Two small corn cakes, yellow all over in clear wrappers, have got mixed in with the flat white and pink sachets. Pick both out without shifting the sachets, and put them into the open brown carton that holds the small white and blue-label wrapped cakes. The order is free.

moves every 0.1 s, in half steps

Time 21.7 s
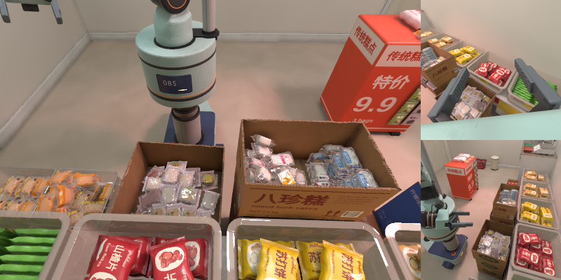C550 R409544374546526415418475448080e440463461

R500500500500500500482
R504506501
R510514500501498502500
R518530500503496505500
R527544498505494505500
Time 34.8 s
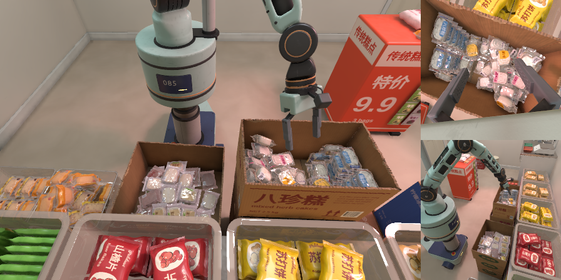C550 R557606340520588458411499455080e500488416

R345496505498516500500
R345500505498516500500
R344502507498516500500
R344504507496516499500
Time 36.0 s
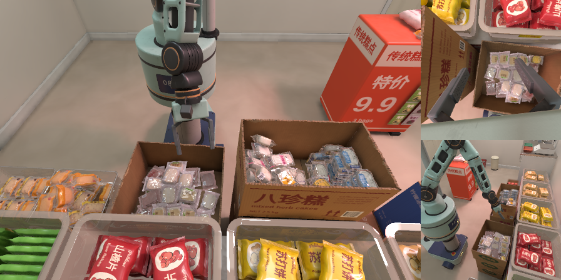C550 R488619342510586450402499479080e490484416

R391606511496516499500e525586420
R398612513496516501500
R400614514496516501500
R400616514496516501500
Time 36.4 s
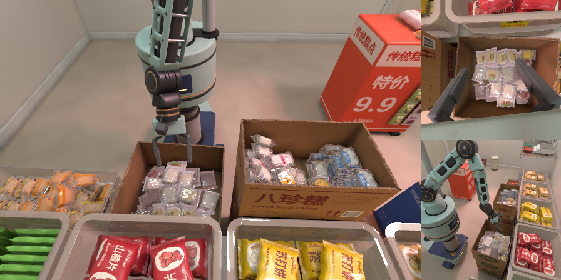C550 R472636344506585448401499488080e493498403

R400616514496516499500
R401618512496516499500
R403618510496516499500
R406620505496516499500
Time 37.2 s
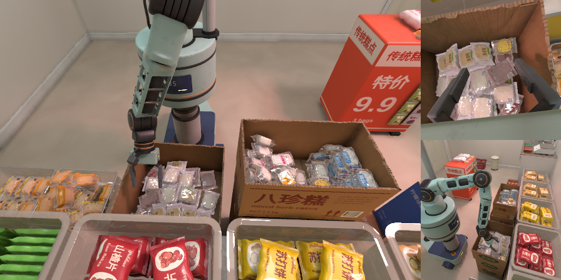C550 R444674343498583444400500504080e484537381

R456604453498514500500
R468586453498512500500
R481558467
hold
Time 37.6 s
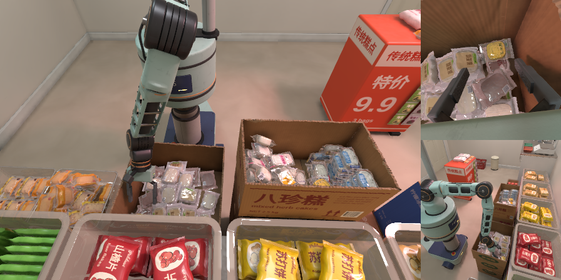C550 R438689336494582444401500510080e478552378

hold
hold
R500500500
hold
R498502500
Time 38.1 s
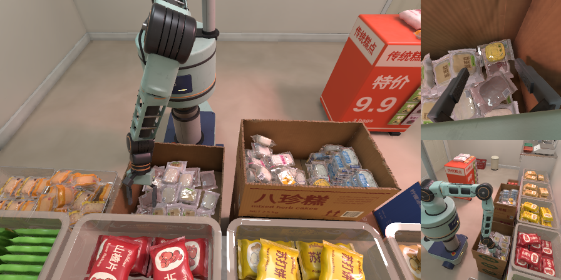C550 R437690335494582444401500511080e478554378

R494512492500498502500
R486526482499496504500
R482540473499494504500
R481550469499494504500
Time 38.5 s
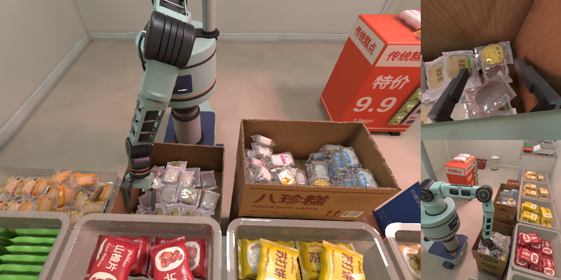C550 R435694333494582443400499509080e477558378

R483550467
R489548469
R493542470
R496536472
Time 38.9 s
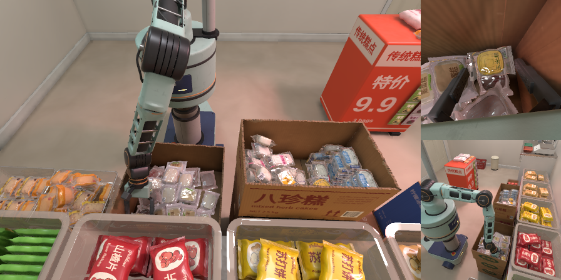C550 R434701328494582443400498508080e474566377

R497530479
R500522484500500500487
R507516489
R512510493
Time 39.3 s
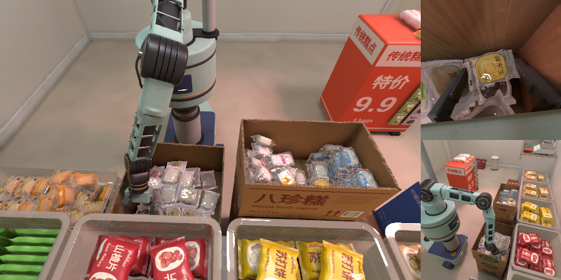C550 R433705325494582443400498508076e472570377

R514506495
hold
R504500499
R502500500500500500493
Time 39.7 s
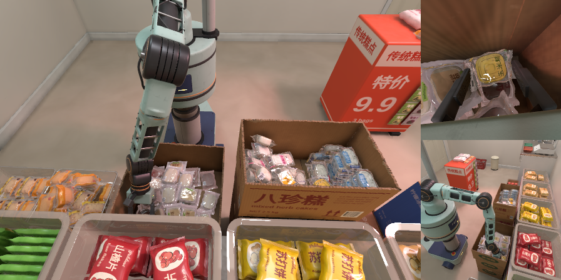C550 R435706325494582443400498508064e473570378

R500500500
hold
hold
hold
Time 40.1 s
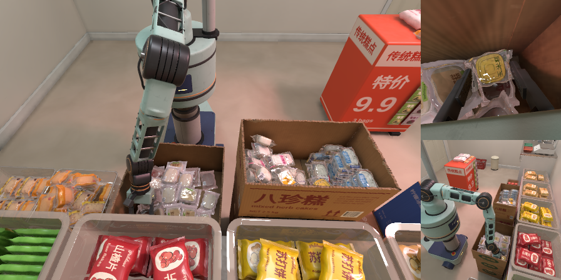C550 R435706325494582443400498508061e473570378

hold
hold
hold
hold
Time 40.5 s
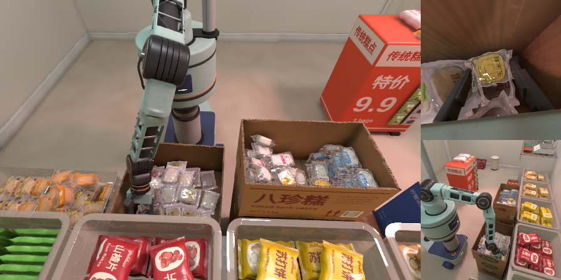C550 R435706325494582443400498508061e473570378

hold
hold
hold
hold
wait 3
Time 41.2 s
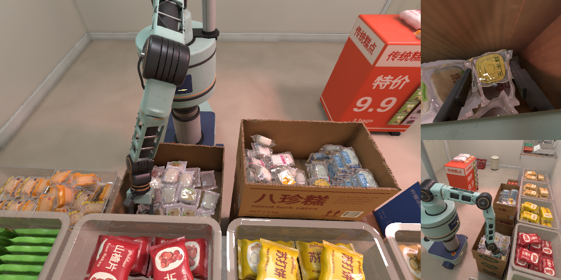C550 R435706325494582443400498508061e473570378

hold
hold
hold
hold
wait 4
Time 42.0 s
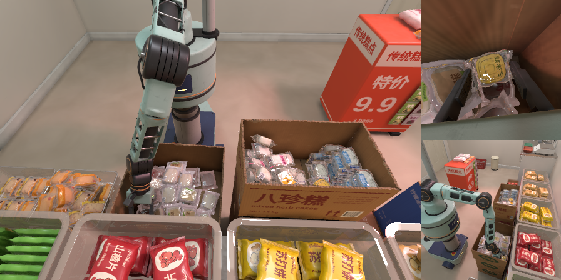C550 R435706325494582443400498508061e473570378

hold
hold
hold
hold
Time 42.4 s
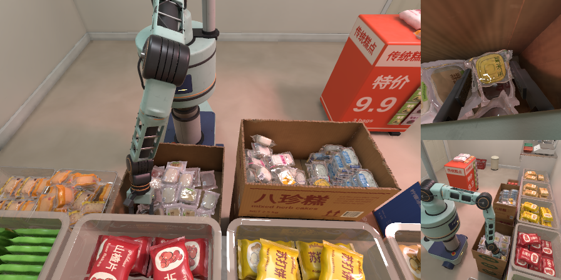C550 R435706325494582443400498508061e473570378

hold
hold
hold
hold
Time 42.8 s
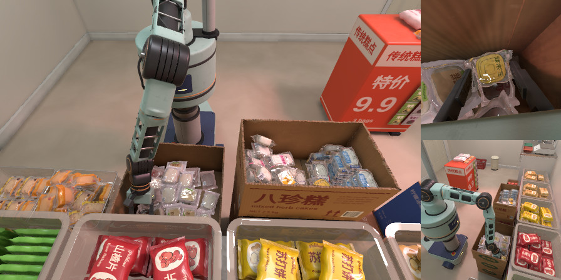C550 R435706325494582443400498508061e473570378

hold
hold
hold
hold
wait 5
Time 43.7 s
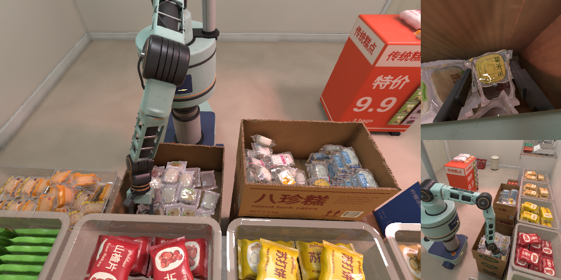C550 R435706325494582443400498508061e473570378

R501480513
R504460526
R508434543500498500500
R514418555500496500500
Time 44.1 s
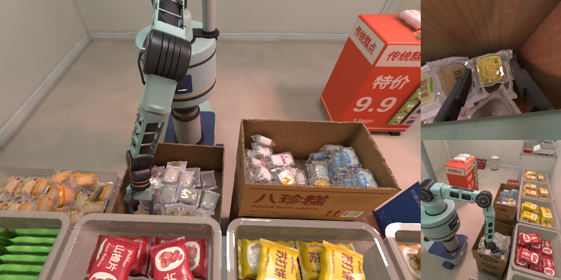C550 R435701328494582443400498508062e475566377

R519400566502492499500
R528386574505490497500e531386509
R536376574505490495500e525368516
R550372567508490494500e525360524
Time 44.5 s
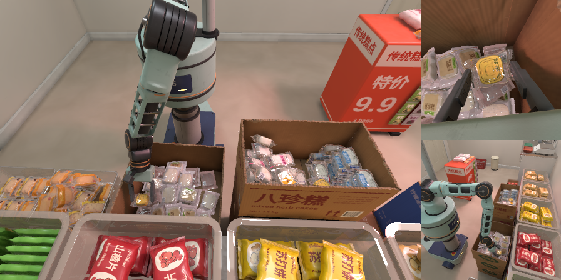C550 R438687337496583444400498504062e479549378

R566372552510490492500e521354534
R580374537515490489500
R595378522515488487500
R603382510517488488500
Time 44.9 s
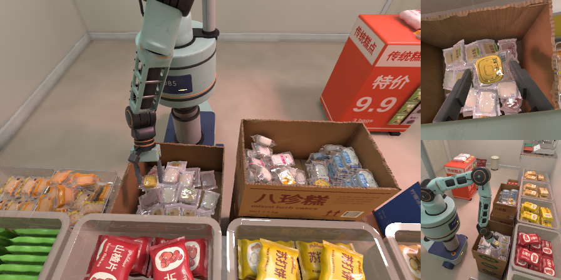C550 R450666345504586449400503498062e482526384

R609386501515488489500
R612386495515490489500
R612386494512490491500
R612386494512490491500
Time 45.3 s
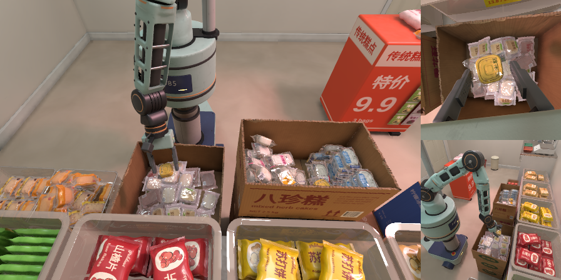C550 R467648346512589457401510493062e481505395

R611386491510488492500
R611388491508488492500
R607396490506490493500
R603406491503490495500
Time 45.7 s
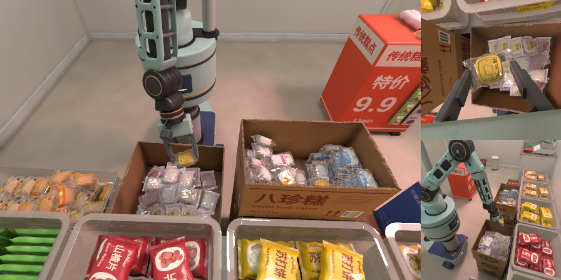C550 R482633345518591462402514488062e473490405

R603412489501492496500
R612414487500490498500
R624418486499490498500
R635424486496490499500e478496505
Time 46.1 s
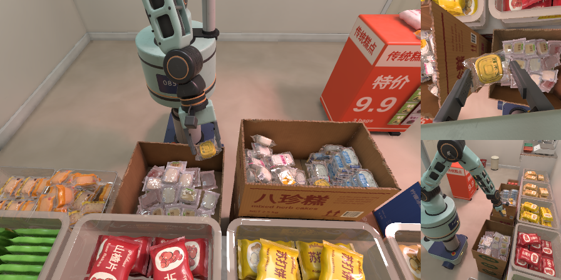C550 R501618343521591464403516483062e459486409

R643434486496490499500e524498502
R649446488494488501500
R651458486494488501500
R653468487493488503500
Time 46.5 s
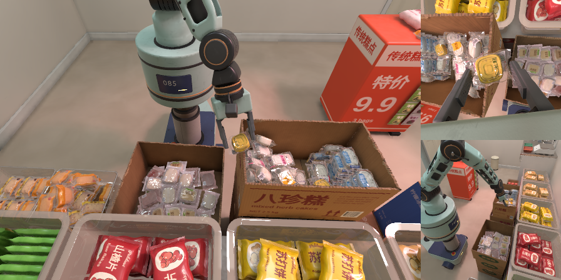C550 R523609341523590463404515477062e464486409

R649478486493490503500
R637486487493490503500
R605492490493494503500
R565496495496496501500
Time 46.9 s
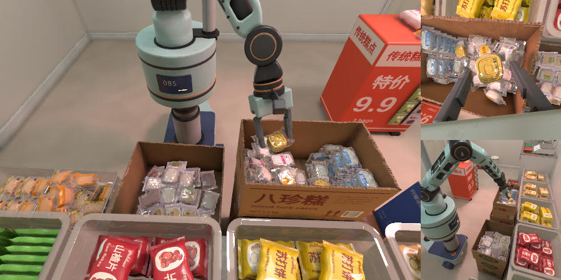C550 R543607339523589461405513472062e476489406

hold
hold
hold
R500500500
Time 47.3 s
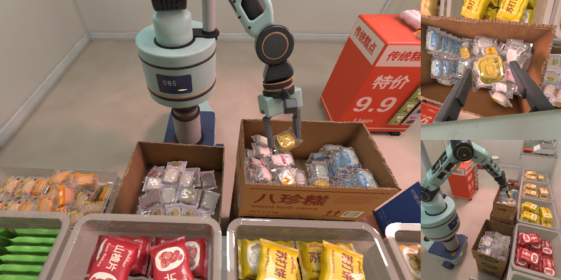C550 R548606339524589460405512471062e478490406

R500498500
hold
R502498500
hold
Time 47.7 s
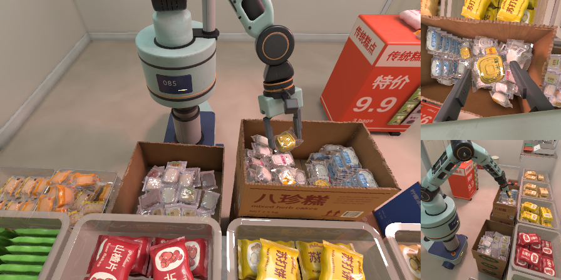C550 R549606338524589460405512471062e478490406

hold
R499516494499486504500
R499534485497472505500
R501550480496458509500
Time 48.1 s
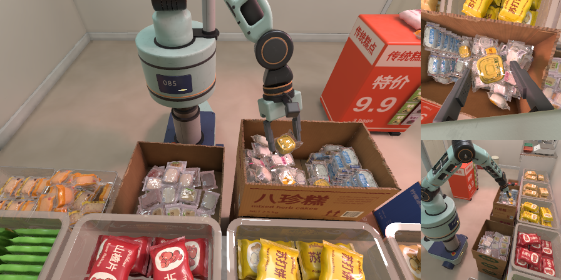C550 R549609337525589462408510463062e478492404

R505558477496452509500
R511560480496450509500
R517560481498448510500
R520560484498448510500
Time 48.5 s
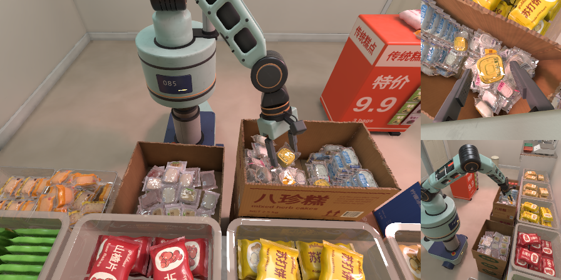C550 R551619334530590467421505439062e473502395

R522558487496450509500
R522560487496456507500
R522558487497464505500
R522556487
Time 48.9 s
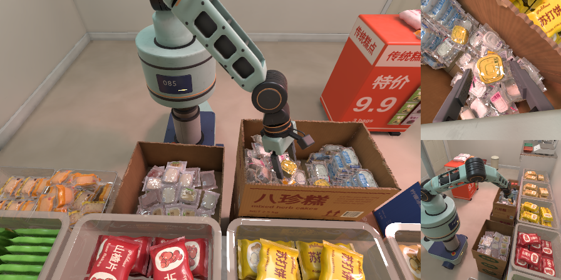C550 R554628332533591473437500423062e469516387

R520552486500488502518
R514538491
R509524496
R505510497
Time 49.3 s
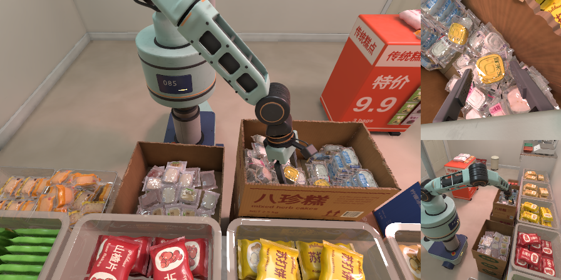C550 R557634331533591475440500420065e471523384

hold
R499502498
hold
hold
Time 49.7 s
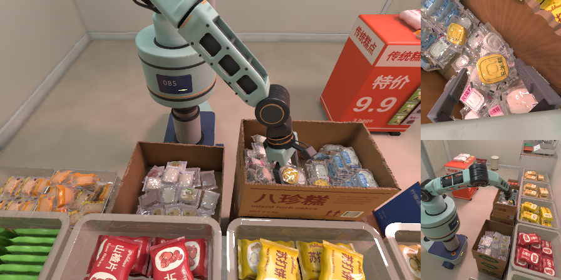C550 R557635330533591474439500421080e471523384

hold
hold
R501498502
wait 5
R500498502
hold
hold
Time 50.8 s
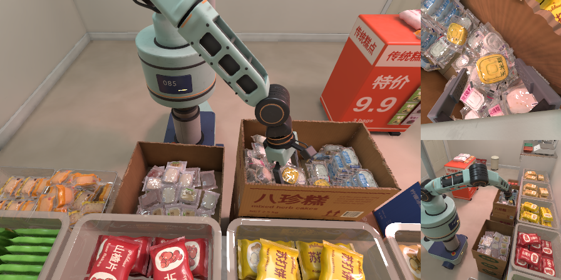C550 R557634330533591474439500421080e471523384

hold
R492478506
R485456513
R475428521
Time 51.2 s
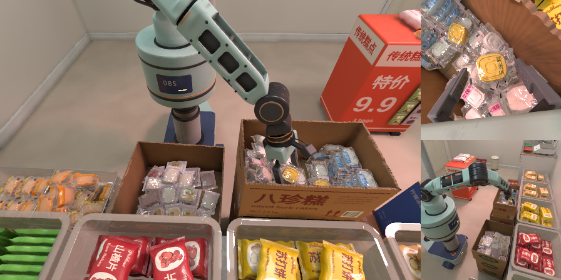C550 R556632331533591474439500421080e470521385

R467410527
R462392532
R457378535
R454372539
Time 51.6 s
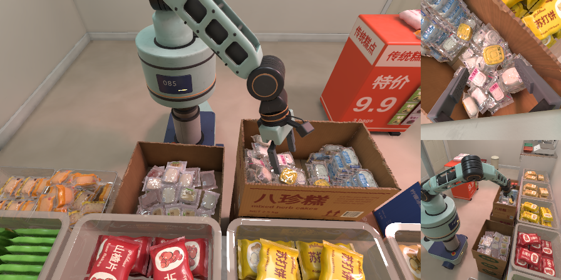C550 R550617335533591474439500421080e462509390

R452372536
R459390534
R467412525
R481446518
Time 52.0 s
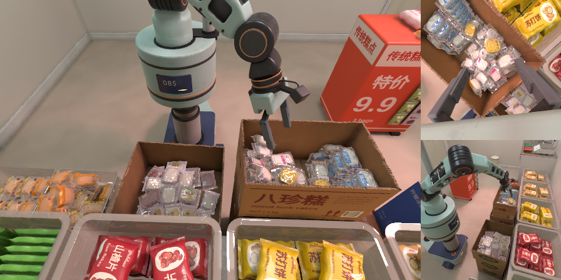C550 R543599340533591474439500421080e453498399

hold
R497488503
hold
hold
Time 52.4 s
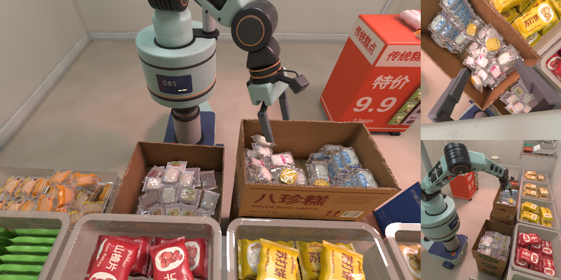C550 R543596341533591474439500420080e451496400

hold
hold
R500500500
hold
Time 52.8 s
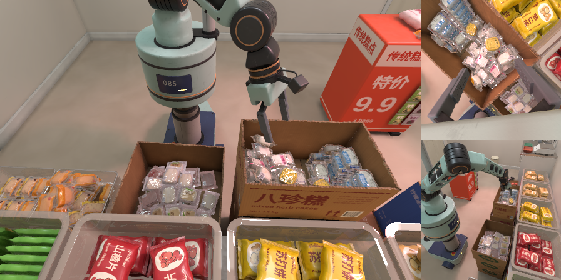C550 R542595341533591474439500421080e451496401

hold
R500500500
hold
hold
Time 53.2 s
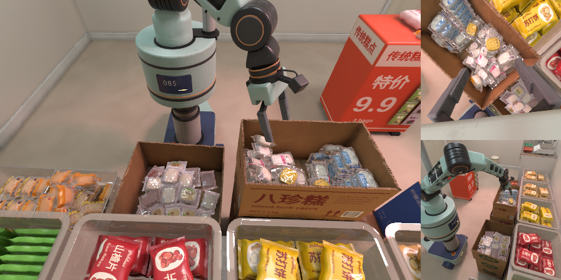C550 R542595342533591475439500420080e451496401

hold
hold
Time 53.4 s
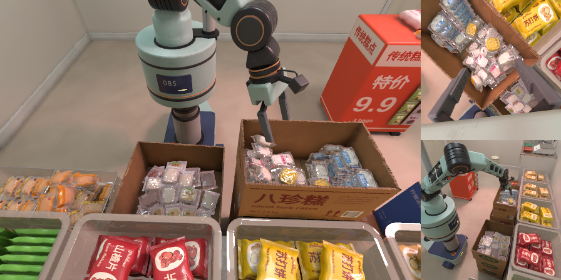C550 R542595341533591475439500420080e451496400

hold
hold
hold
hold
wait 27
done
